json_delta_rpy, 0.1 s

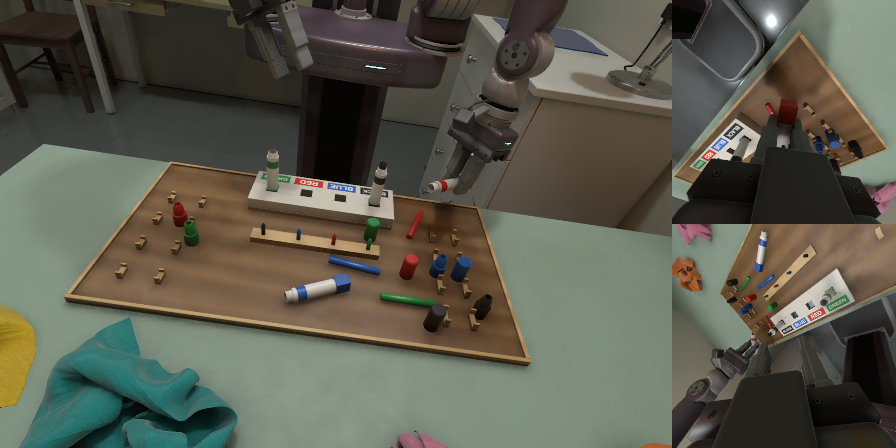R 371 -61 267, 16 48 -86, -41 -77 -50, 42. L 362 246 105, 5 -11 -99, 80 59 -3, 20. Base. Camera 941 51 465, -75 -1 -66, -12 99 12

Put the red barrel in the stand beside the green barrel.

{"right": {"position": {"x": 0.9, "y": 10.0, "z": 0.8}, "rotation": {"roll": 4.1, "pitch": -6.4, "yaw": 4.4}}, "left": {"position": {"x": 5.2, "y": -23.0, "z": 12.2}, "rotation": {"roll": -3.7, "pitch": -2.6, "yaw": -5.1}, "grip": 0.01}}
